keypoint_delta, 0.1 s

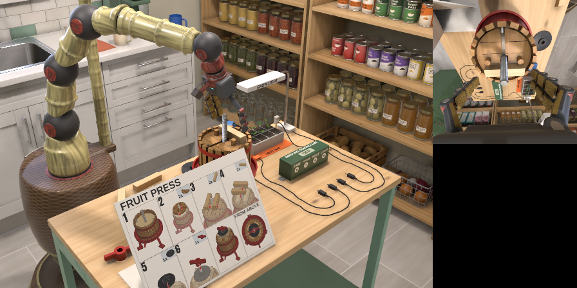R 39 675 1319, 24 95 20, -63 0 77, 122. Base. Camera 948, 0 50 87, 100 1 0

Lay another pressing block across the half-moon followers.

R493482492477500528522504462 B500500500
